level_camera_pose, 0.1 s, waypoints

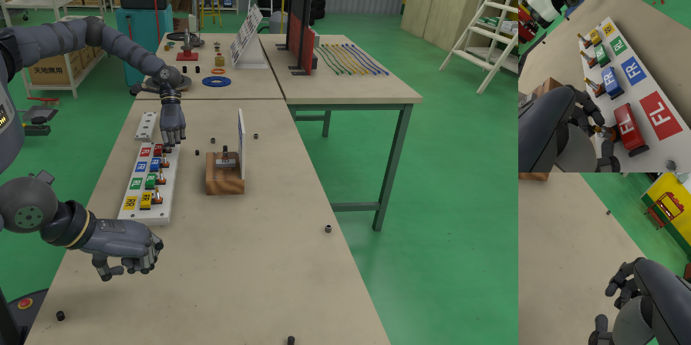R -196 498 474, 6 100 2, 87 -6 48, 15, tips 17 26 106, 17 68 108, 7 44 74, -10 40 66, -21 39 59. L -263 585 1077, 0 100 -4, -18 4 98, 11, tips 18 -28 107, 18 -65 108, 7 -43 74, -10 -40 65, -22 -39 59. Base. Camera 621, 2 52 85, 100 -3 0
R451624368506600502587494548015t500500500i500500500m500500500r500500500l500500500 L434646519500600496482504598011t500500500i500500500m500500500r500500500l500500500 B500500500

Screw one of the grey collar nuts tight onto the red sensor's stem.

R451624368506600503587494549014t500499501 L434646520503600496436505577010r500500501l501500500 B499500500
